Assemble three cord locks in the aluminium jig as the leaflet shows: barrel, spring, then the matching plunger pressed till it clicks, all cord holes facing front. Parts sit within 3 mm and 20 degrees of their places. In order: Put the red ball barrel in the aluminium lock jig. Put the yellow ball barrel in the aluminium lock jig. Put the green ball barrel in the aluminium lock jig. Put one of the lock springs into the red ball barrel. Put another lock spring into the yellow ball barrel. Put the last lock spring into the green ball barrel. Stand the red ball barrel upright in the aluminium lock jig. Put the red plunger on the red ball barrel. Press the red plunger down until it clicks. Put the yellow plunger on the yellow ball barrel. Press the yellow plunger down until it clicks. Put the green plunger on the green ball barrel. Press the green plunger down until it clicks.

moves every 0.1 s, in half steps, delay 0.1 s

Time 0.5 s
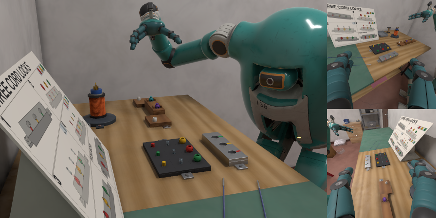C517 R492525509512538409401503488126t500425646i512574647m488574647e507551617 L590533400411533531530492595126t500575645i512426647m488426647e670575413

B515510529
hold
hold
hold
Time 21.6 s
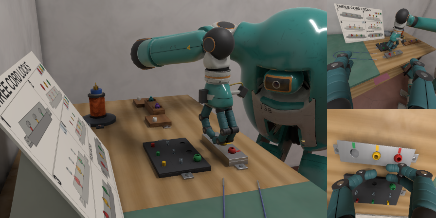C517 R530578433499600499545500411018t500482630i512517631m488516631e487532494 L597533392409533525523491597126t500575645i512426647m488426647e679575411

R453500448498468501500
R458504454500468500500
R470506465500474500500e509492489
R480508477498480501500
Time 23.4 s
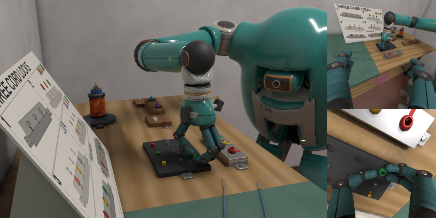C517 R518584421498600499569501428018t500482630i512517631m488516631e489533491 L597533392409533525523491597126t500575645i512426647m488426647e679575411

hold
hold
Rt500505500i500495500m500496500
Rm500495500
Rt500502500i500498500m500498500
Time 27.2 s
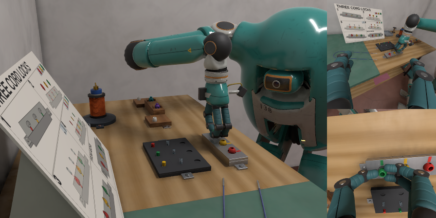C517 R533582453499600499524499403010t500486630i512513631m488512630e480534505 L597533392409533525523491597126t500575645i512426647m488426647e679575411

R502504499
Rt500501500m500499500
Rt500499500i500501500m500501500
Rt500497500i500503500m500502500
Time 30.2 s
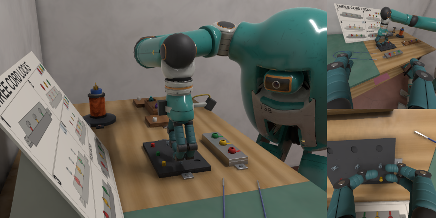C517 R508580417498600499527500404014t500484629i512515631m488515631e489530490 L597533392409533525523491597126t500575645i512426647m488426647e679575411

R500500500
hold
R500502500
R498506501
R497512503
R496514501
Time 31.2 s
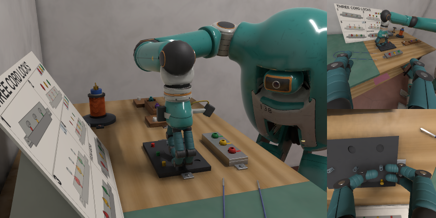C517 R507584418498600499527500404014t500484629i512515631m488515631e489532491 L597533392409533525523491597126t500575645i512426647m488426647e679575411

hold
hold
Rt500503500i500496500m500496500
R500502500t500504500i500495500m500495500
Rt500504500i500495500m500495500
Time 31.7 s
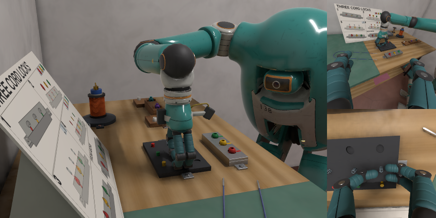C517 R507585418498600499527500404013t500485629i512515631m488515631e489533491 L597533392409533525523491597126t500575645i512426647m488426647e679575411

Rt500504500i500495500m500495500
R500502500502500499500t500503500i500495500m500495500
Rt500503500i500495500m500495500
Rt500499500i500499500m500498500
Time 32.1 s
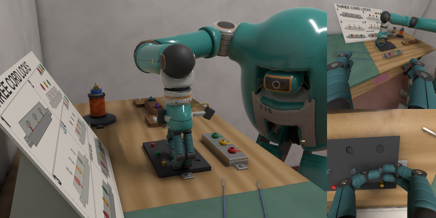C517 R507585418498600499527500404002t500489629i512509631m488509630e489533491 L597533392409533525523491597126t500575645i512426647m488426647e679575411

Rt500500499m500501499
Ri500500499
Rt500502500i500498500m500500499
Rm500499500
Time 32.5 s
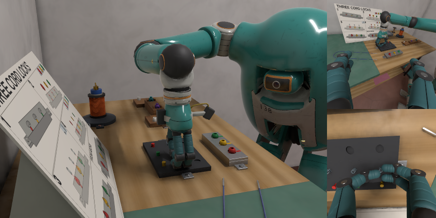C517 R507585418499600500527500404002t500489629i512508630m488507630e489533491 L597533392409533525523491597126t500575645i512426647m488426647e679575411

Ri500498500
hold
Rt500501499
R500496500
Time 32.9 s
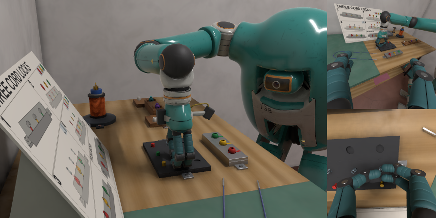C517 R507585418499600500527500404000t500490630i512508631m488507630e489533491 L597533392409533525523491597126t500575645i512426647m488426647e679575411

R500488500
R500472500
R503462500
R511466504
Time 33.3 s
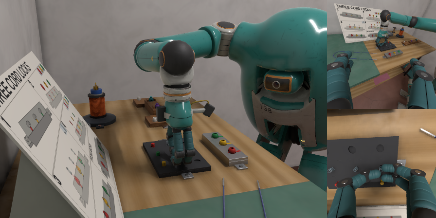C517 R507583418499600500527500404000t500490629i512508631m488506630e489532491 L597533392409533525523491597126t500575645i512426647m488426647e679575411

R523478509
R544486515
R564490522501500502500e503496497
R578492526e506494492
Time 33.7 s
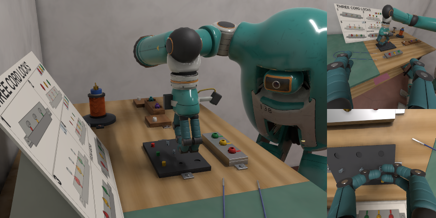C517 R512577420499600499527500404000t500490629i512508631m488506630e489530490 L597533392409533525523491597126t500575645i512426647m488426647e679575411

R583496526
R580500526
R572504525
R554508520
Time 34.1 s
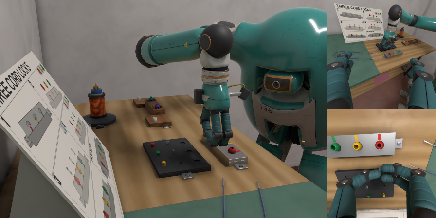C517 R530576425498600499527500404000t500490629i512508631m488506630e491529488 L597533392409533525523491597126t500575645i512426647m488426647e679575411

R533508511
R514506504
R504506502
hold
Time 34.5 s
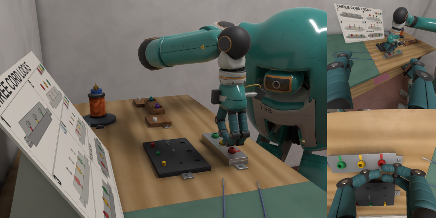C517 R538577428498600499527500404000t500490629i512508631m488506630e493531486 L597533392409533525523491597126t500575645i512426647m488426647e679575411

hold
hold
R502504499
R502506499
R500512500
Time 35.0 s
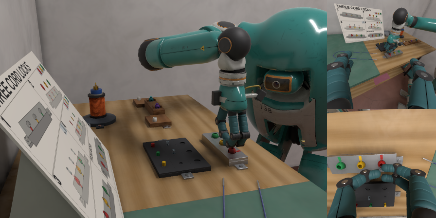C517 R538578428498600500527500404000t500490629i512508631m488506630e493531486 L597533392409533525523491597126t500575645i512426647m488426647e679575411

R500516500
R500512500
R500506500
Rt500501500i500499500
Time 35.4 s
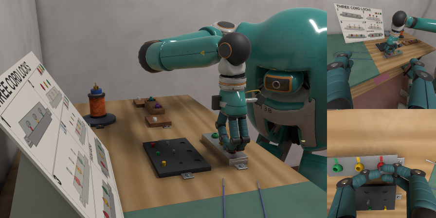C517 R538581428498600500527500404000t500490629i512508631m488506630e493533486 L597533392409533525523491597126t500575645i512426647m488426647e679575411

R500502500t500499500i500501500m500501500
Rt500498500i500503500m500503500
Rt500496500i500504500m500504500
Rt500495500i500505500m500505500
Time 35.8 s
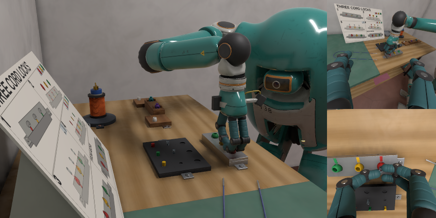C517 R538581428498600499527500404002t500489629i512508630m488507630e493533486 L597533392409533525523491597126t500575645i512426647m488426647e679575411

Ri500505501
Rm500503500
hold
Ri500501500m500502501
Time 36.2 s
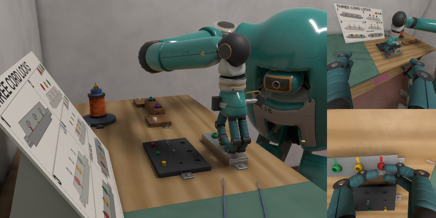C517 R538581428498600500527500404011t500485629i512513631m488512630e493533486 L597533392409533525523491597126t500575645i512426647m488426647e679575411

hold
hold
R500496500t500501500
R497490500t500500501m500501500
R487488500i500501500
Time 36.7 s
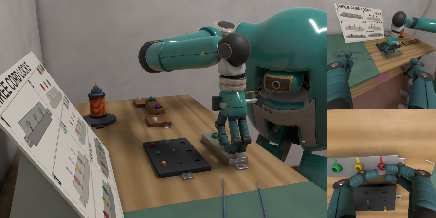C517 R538581428498600500527500404013t500484629i512514631m488513631e493533486 L597533392409533525523491597126t500575645i512426647m488426647e679575411

R473490502t500499500m500501500
R449492505m500501500
R427494507
R413494506498500501500
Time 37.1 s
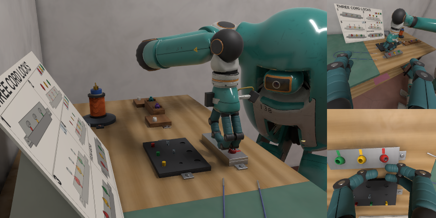C517 R532579428498600500527500404014t500484630i512515631m488514631e490532489 L597533392409533525523491597126t500575645i512426647m488426647e679575411

R407496506e468488543
R412502508e471490543
R419506507
R441508506500500500500
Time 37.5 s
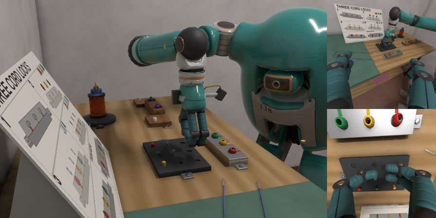C517 R513578430498600499527500404014t500484629i512515631m488515631e484530498 L597533392409533525523491597126t500575645i512426647m488426647e679575411

R463510503
R483510502
R494506500
hold
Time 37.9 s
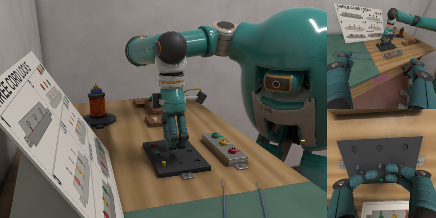C517 R504580431498600499527500404014t500484629i512515631m488515631e481531502 L597533392409533525523491597126t500575645i512426647m488426647e679575411

hold
hold
R500506500
R498512501
R498516501
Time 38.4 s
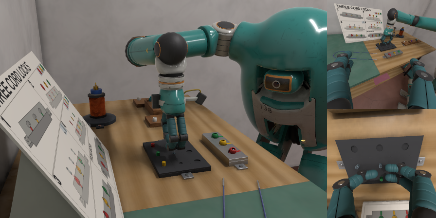C517 R504580431498600499527500404014t500484629i512515631m488515631e482531502 L597533392409533525523491597126t500575645i512426647m488426647e679575411

R498516501
R500516500
R500514500
R500510500
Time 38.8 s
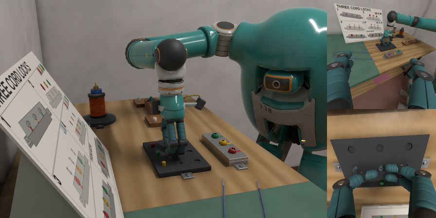C517 R503584431498600499527500404014t500484629i512515631m488515631e481533503 L597533392409533525523491597126t500575645i512426647m488426647e679575411

R500506500
hold
Rt500504500i500496500m500496500
Rt500505500i500495500m500495500
hold
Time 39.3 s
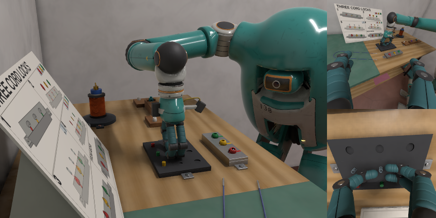C517 R503585431498600499527500404013t500484629i512515631m488514631e481533503 L597533392409533525523491597126t500575645i512426647m488426647e679575411

R500502500t500504500i500495500m500495500
Rt500503500i500495500m500495500
Rt500503500i500495500m500495500
Rt500499500i500501500m500501500
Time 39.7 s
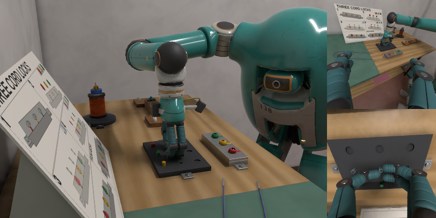C517 R503585431498600499527500404002t500490629i512509630m488508630e482533503 L597533392409533525523491597126t500575645i512426647m488426647e679575411

Rt500500499i500500499m500501499
hold
Rt500501500i500498500m500499500
hold
